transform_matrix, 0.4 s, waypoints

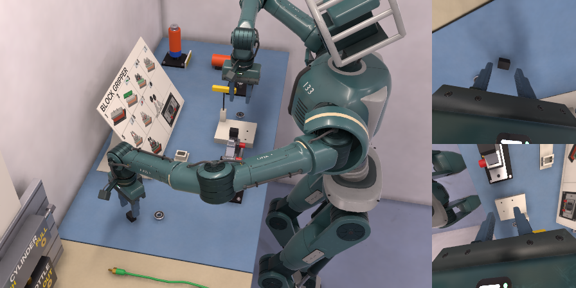R 320 -53 233, 0 1 -100, 100 -1 0, 38. L 580 296 51, 0 0 -100, 82 -57 0, 46. Base. Camera 174 1174 1161, 13 -73 -67, -98 -19 2
right matrix: 0.008 1.000 0.003 0.320 1.000 -0.009 0.005 -0.053 0.006 0.003 -1.000 0.233; gripper: 0.038
left matrix: 0.570 0.821 0.001 0.580 0.821 -0.570 -0.003 0.296 -0.002 0.003 -1.000 0.051; gripper: 0.046
base: 0.000 0.000 0.000

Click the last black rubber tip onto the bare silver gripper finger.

right matrix: 0.009 1.000 0.000 0.320 1.000 -0.009 0.001 -0.136 0.001 0.000 -1.000 0.240
left matrix: 0.570 0.821 0.002 0.580 0.821 -0.570 -0.003 0.296 -0.001 0.003 -1.000 0.051
